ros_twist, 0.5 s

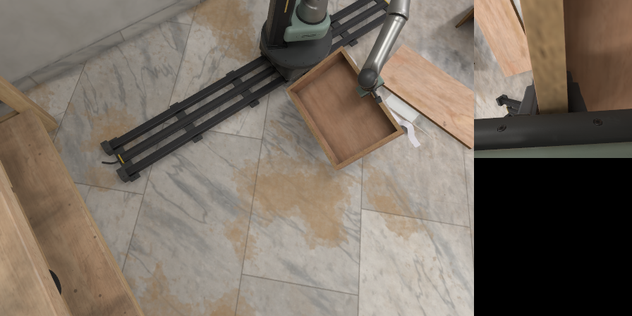R 234 -496 394, 53 19 -82, -78 -26 -57, 22. Base. Camera -533 -1158 1586, 6 32 -95, 99 -13 3

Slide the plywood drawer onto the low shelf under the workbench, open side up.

twist: {linear: {x: -0.193, y: 0.014, z: 0.087}, angular: {x: 0.01, y: 0.00, z: 0.09}}
gripper: {position: 0.000}
cmd_vel: {linear: {x: 0.000, y: 0.000}, angular: {z: 0.000}}
